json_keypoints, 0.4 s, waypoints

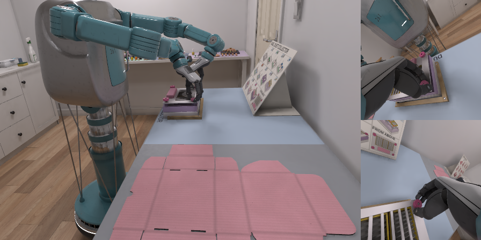R 489 -98 90, 0 0 -100, 68 -73 0, 21, tips 10 28 124, 24 62 124, 5 64 125. L 484 100 90, 0 -1 -100, 92 39 -1, 16, tips 24 -29 124, 24 -60 124, 5 -61 124. Base. Camera 564 -1113 418, -13 91 -39, 99 11 -6
{"right": {"points": [488.6, -98.1, 209.5, 474.9, -83.1, 89.5, 502.6, -112.8, 89.5], "thumb": [9.7, 27.7, 124.0], "index": [23.8, 62.4, 124.4], "middle": [5.4, 64.0, 125.1]}, "left": {"points": [484.6, 100.8, 210.2, 500.8, 107.3, 90.1, 467.3, 93.1, 90.3], "thumb": [24.4, -29.2, 123.6], "index": [23.8, -59.8, 124.2], "middle": [4.9, -61.3, 124.1]}, "base": [0.0, 0.0, 0.000]}

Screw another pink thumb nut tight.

{"right": {"points": [488.4, -98.1, 209.4, 472.2, -80.7, 89.4, 505.0, -115.5, 89.4], "thumb": [10.8, 24.3, 123.0], "index": [23.6, 66.8, 124.4], "middle": [5.4, 67.5, 125.1]}, "left": {"points": [484.4, 98.7, 210.0, 505.0, 107.9, 90.1, 463.9, 90.1, 90.0], "thumb": [21.8, -25.5, 123.1], "index": [23.8, -63.4, 124.2], "middle": [4.9, -65.8, 124.1]}, "base": [0.0, -0.7, 0.000]}
